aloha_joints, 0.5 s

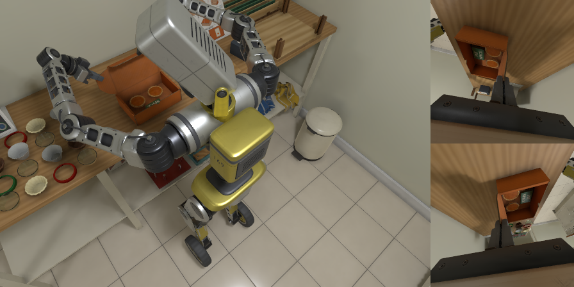R joints 87 34 -80 57 119 -81 -67, 582 -154 198, 1 62 -79, -100 2 1, 2. L joints 76 27 -50 52 96 -94 -68, 587 158 198, -1 -62 -79, 100 -1 -1, 2. Torso joints 451. Base. Camera -356 372 1007, 40 -37 -84, -66 -75 2
[1.323, 0.476, -0.880, 0.906, 1.668, -1.648, -1.190, 0.02, 1.522, 0.595, -1.398, 0.992, 2.072, -1.407, -1.177, 0.02, 0.451, 0.000, 0.000, 0.000]

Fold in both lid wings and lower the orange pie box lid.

[1.132, 0.723, -0.859, 1.555, 1.446, -1.325, -0.373, 0.00, 1.567, 0.852, -1.513, 1.594, 1.745, -0.983, -0.300, 0.00, 0.451, 0.000, 0.000, 0.000]
